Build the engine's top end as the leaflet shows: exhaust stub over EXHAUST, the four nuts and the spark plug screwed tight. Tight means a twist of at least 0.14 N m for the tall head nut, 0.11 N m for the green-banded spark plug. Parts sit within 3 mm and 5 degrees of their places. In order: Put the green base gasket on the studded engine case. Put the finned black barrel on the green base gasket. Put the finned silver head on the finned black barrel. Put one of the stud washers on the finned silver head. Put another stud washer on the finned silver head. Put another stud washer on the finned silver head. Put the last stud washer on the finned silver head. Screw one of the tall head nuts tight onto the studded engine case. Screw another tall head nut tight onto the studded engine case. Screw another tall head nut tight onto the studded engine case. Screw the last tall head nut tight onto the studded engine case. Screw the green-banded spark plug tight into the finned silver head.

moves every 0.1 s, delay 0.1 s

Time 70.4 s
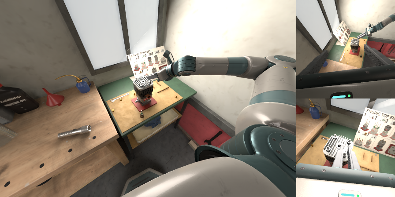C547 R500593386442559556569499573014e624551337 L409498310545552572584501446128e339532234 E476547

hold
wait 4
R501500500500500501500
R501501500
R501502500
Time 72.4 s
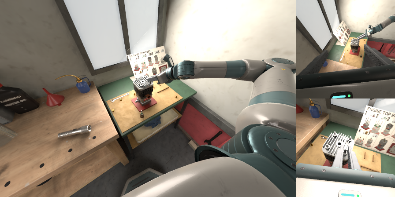C547 R500597387441559556569500573014e624554337 L409498310545552572584501446128e339533235 E476547

R501500499
R501499499
hold
hold
R502498498
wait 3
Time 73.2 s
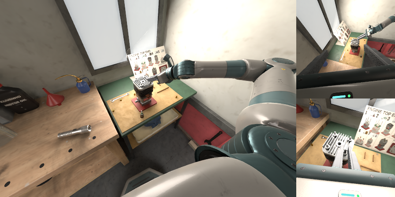C547 R501597386441559555569500573014e625553336 L409498310545552572584501446128e339532234 E476547

hold
hold
R500498499
R500497500
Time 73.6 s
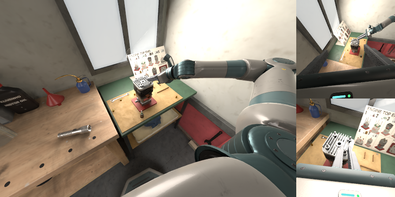C547 R501597386441559555569500573014e625553336 L409498310545552572584501446128e339532234 E476547

R500496500
R500495499
hold
R500496498
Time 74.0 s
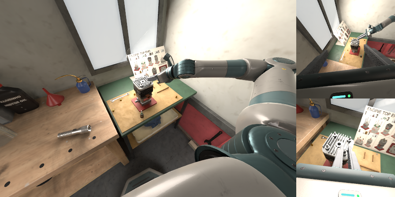C547 R501596387441559555569500573014e624553337 L409498310545552572584501446128e339532234 E476547

R501497498
R502498498
R502500498
R502501497
